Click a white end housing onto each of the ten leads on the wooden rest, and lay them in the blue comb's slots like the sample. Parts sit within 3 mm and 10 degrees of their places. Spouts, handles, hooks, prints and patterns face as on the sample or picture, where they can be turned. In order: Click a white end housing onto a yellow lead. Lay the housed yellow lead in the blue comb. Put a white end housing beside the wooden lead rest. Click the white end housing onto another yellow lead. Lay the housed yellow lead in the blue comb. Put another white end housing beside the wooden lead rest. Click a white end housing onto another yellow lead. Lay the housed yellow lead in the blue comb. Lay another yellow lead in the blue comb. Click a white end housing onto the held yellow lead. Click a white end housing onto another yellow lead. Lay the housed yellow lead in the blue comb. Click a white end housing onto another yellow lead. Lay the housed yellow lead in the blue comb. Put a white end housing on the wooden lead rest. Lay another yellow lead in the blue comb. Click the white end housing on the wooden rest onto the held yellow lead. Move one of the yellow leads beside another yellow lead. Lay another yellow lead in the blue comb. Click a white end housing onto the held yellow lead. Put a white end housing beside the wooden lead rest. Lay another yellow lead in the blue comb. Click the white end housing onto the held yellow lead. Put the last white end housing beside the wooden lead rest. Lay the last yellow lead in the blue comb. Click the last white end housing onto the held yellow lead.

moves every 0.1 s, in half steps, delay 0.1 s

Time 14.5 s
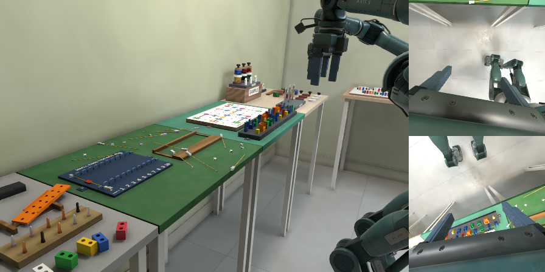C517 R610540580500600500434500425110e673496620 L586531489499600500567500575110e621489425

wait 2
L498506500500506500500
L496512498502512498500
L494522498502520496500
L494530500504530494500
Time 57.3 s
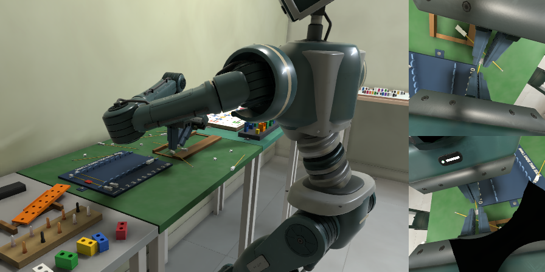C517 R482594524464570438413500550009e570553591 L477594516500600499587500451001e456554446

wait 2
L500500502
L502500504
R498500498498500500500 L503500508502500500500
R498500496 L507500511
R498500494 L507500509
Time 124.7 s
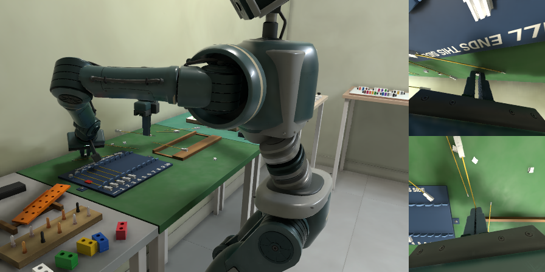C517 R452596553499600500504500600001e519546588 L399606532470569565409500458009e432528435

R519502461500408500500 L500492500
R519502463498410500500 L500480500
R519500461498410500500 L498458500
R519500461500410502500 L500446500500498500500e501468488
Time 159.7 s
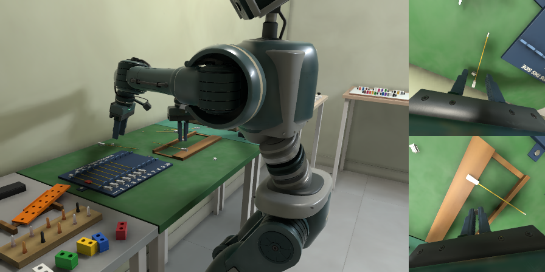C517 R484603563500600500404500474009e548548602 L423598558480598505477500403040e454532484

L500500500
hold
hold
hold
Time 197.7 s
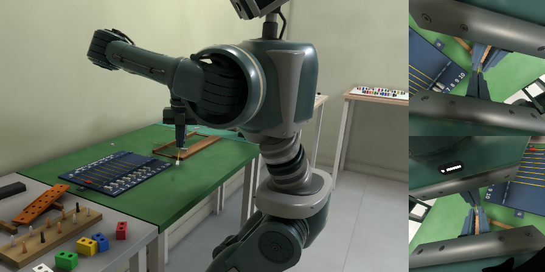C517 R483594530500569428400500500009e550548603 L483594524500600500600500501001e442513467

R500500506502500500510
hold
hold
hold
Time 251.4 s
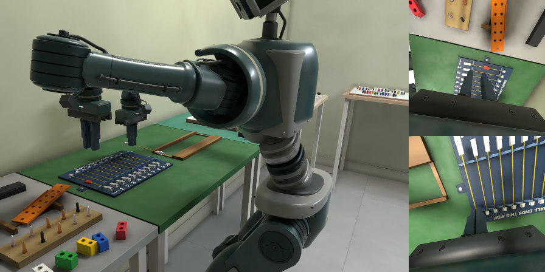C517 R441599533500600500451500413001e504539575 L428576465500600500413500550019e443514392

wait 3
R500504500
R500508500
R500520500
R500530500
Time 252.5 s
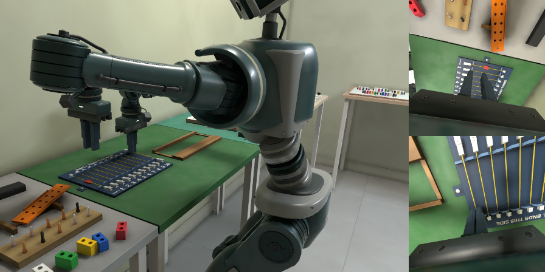C517 R441607533500600500451500413001e504543574 L428576465500600500413500550019e443514392

hold
hold
hold
hold
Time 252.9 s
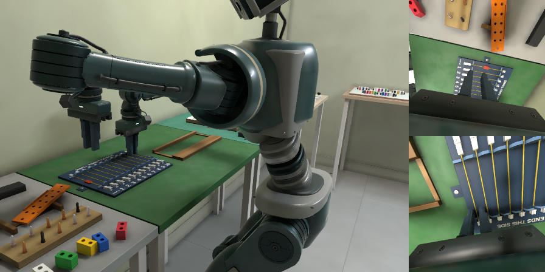C517 R441608533500600500451500413012e504543574 L428576465500600500413500550019e443514392

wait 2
R500496500
R500490500
R500470500
R502454500
R508456507
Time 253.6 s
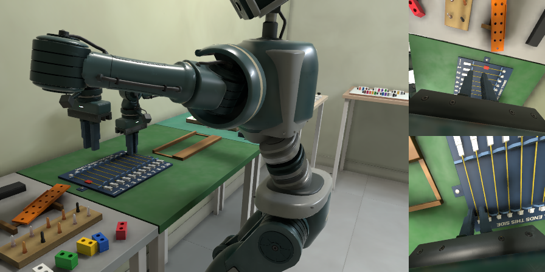C517 R441604533500600500451500413012e504540574 L428576465500600500413500550019e443514392

R515468515
R536474533
R556474550
R575470568
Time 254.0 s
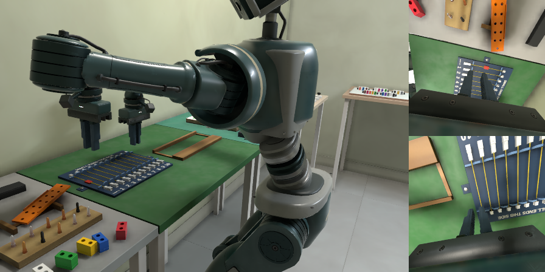C517 R448596540500600500450500413012e510537583 L428576465500600500413500550019e443514392

R584466577
R586464579
R586464579
R588466579
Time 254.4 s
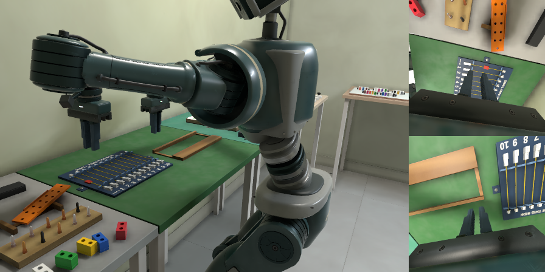C517 R464589554499600500450500413012e529533598 L428576465500600500413500550019e443514392

R590464581
R588464579
R586464579
R577468570
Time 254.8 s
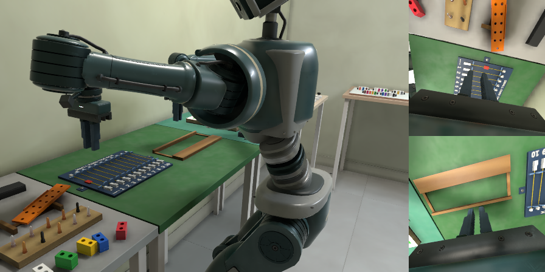C517 R483582571500600500450500413012e553530606 L428576465500600500413500550019e443514392

R564474559
R541482539
R523492520
R510498507
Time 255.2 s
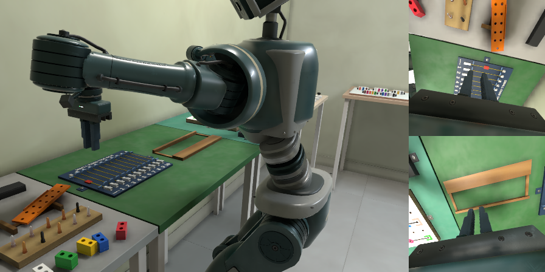C517 R495577581500600500450499413012e565529607 L428576465500600500413500550019e443514392

hold
hold
hold
hold
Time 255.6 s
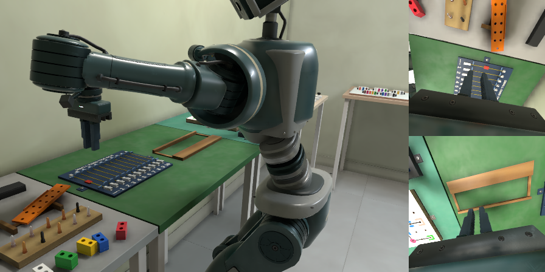C517 R495577582500600500450500413012e566529607 L428576465500600500413500550019e443514392

hold
hold
hold
hold
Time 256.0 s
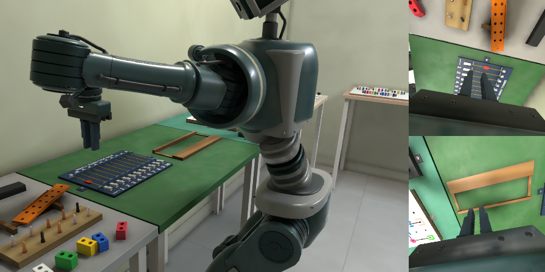C517 R495577582500600500450500413012e566529607 L428576465500600500413500550019e443514392

hold
hold
hold
hold
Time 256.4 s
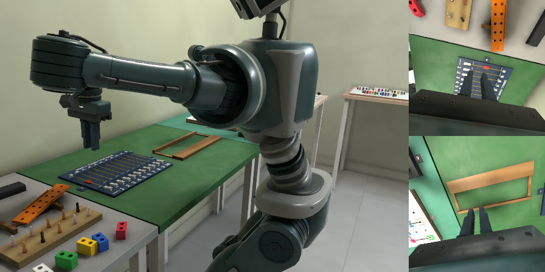C517 R495577582500600500450500413012e566529607 L428576465500600500413500550019e443514392

done
